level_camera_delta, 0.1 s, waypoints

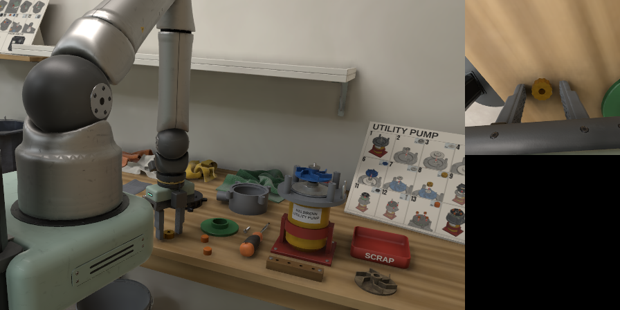R -126 432 886, -1 100 0, 73 0 69, 45. Base. Camera 448, 2 25 97, 100 -7 0

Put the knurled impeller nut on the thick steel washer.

R500499500499501499455 B500500500
